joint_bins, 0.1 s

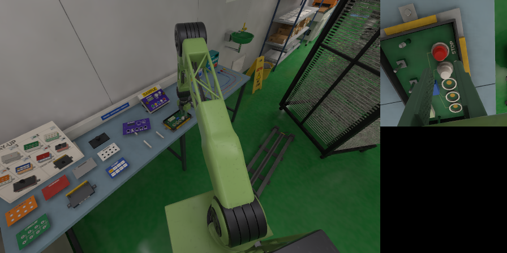R joints 4 60 99 0 21 56, 890 -53 52, 0 0 -100, -86 -51 0, 31. Torso joints 816. Base. Camera 13 172 934, 63 -20 -75, -30 -95 0

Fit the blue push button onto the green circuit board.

132 129 122 128 133 121 77 128 128 128 128
